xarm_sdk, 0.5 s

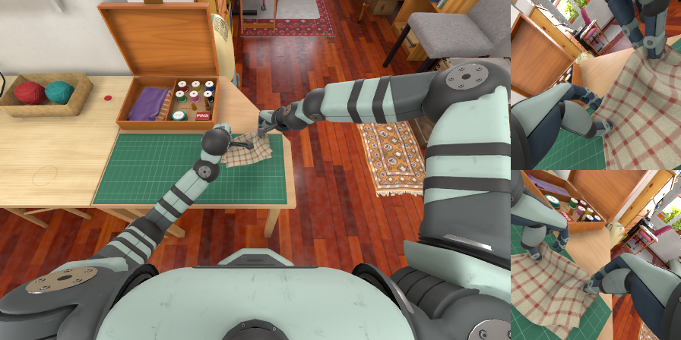R 552 -18 811, -6 25 -96, 95 31 2, 0, tips 12 31 106, 14 42 105, 6 42 108, -9 36 47. L 541 91 776, 13 -8 -99, -98 -18 -11, 32, tips 13 -17 104, 20 -62 105, 5 -62 105, -8 -34 55. Base. Head 0 62. Camera 119 0 1367, 47 0 -89, 0 -100 0
right.set_servo_cartesian([552.2, -18.3, 811.4, 178.9, -15.2, 108.5])
right.set_gripper_position(0)
right.move_thumb(11.9, 31.4, 106.4)
right.move_index(14.5, 42.5, 105.4)
right.move_middle(5.7, 42.2, 107.5)
right.move_ring(-8.8, 36.1, 46.7)
left.set_servo_cartesian([541.5, 91.4, 775.5, -173.5, -5.7, -80.4])
left.set_gripper_position(338)
left.move_thumb(13.0, -17.2, 104.5)
left.move_index(20.1, -61.7, 105.5)
left.move_middle(5.4, -62.1, 105.5)
left.move_ring(-8.4, -34.0, 55.3)
base.move(0.0, 0.0, 0.0)
head.move(-0.1, 62.1)

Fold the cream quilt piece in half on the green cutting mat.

right.set_servo_cartesian([552.2, -18.2, 811.4, 178.9, -15.2, 108.5])
right.move_thumb(14.7, 59.0, 96.3)
right.move_index(16.0, 29.6, 100.7)
right.move_middle(3.3, 28.4, 99.5)
right.move_ring(-8.8, 36.1, 46.6)
left.set_servo_cartesian([539.7, 86.5, 771.0, -179.2, -5.8, -80.4])
left.set_gripper_position(337)
left.move_thumb(12.9, -17.3, 104.5)
left.move_index(20.1, -61.6, 105.5)
left.move_middle(5.6, -62.9, 105.7)
left.move_ring(-8.4, -34.0, 55.4)
base.move(0.0, 0.2, 0.0)
